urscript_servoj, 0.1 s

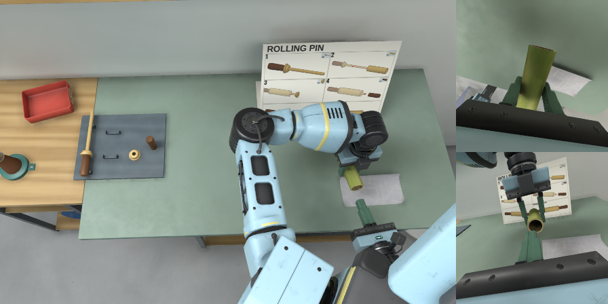R joints 64 15 -101 118 -32 -64 -97, 358 130 140, 72 67 -19, 68 -73 0, 0. L joints 93 45 -91 101 92 -81 -82, 443 198 117, -14 -14 -98, 68 -73 0, 39. Torso joints 490. Base. Camera -34 329 1097, 31 20 -93, 54 -84 0
servoj([1.1094, 0.2624, -1.7613, 2.0591, -0.5546, -1.1183, -1.6932]) # right
rq_move(255) # right
servoj([1.6304, 0.7840, -1.5910, 1.7608, 1.6084, -1.4106, -1.4290]) # left
rq_move(165) # left
set_torso([0.490])
set_base([0.000, 0.000, 0.0000])

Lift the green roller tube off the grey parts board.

servoj([1.1090, 0.2588, -1.7613, 2.0564, -0.5539, -1.1199, -1.6943]) # right
servoj([1.6296, 0.7882, -1.5905, 1.7627, 1.6079, -1.4082, -1.4307]) # left
rq_move(188) # left
set_base([0.002, -0.024, -0.0657])
